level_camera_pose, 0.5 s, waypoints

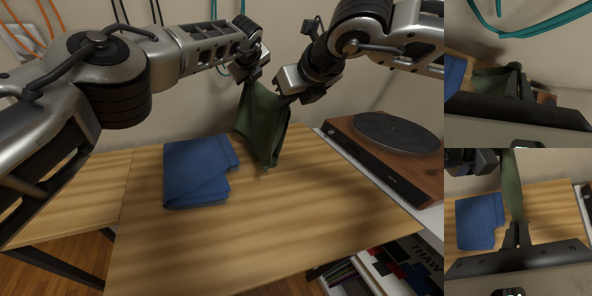R 153 189 387, -10 81 58, 96 -9 28, 7. L 97 191 569, 24 66 71, 81 -54 23, 7. Base. Head -3 41. Camera 1245, 0 66 75, 100 0 0
R538547347490581558596491528007 L524548392524566571581446523007 B500500500 E500500

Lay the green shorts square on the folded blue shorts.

R535563346491581558596491527004 L521566391525565572580444522008
